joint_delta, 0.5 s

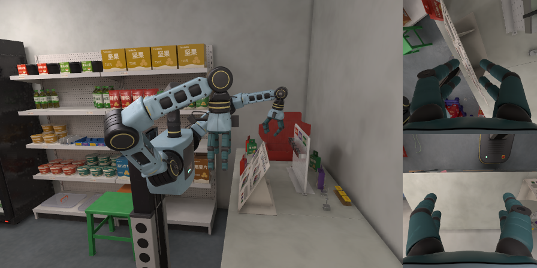R joints 19 137 11 98 -37 111 104, 302 -366 462, 0 0 -100, 0 100 0, 112, tips 19 -66 131, 19 66 131, -19 66 131, -19 -66 131. L joints 135 30 -134 54 -52 111 -11, 516 326 366, -18 7 -98, 90 -39 -19, 34, tips 19 25 131, 19 -26 132, -19 -26 132, -19 26 132. Torso joints 704. Base. Camera 376 -1014 701, -19 95 -25, 98 18 -4

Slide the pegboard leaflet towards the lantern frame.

R501499499502499499500500 L450598494470443516614495t500498499i500503500m500503500r500497500 B500500500
